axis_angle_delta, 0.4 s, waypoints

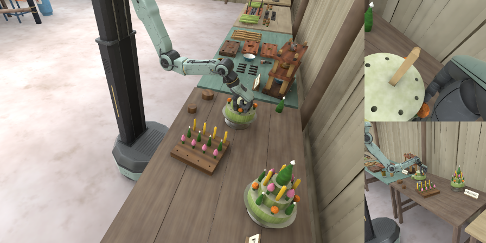R 736 -42 150, 0 -1 -100, 99 13 0, 19, tips 20 29 149, 20 82 151, 8 52 81, -13 50 73. Base. Camera 864 -994 847, -34 67 -66, 88 47 2

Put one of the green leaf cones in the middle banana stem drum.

position: -0.1 -0.1 0.7; gripper: 1.8; thumb: -0.1 0.0 0.0; index: 0.0 0.2 0.0; middle: 0.0 -0.2 0.6; ring: 0.0 -0.1 0.6
base: 0.0 0.0 0.0
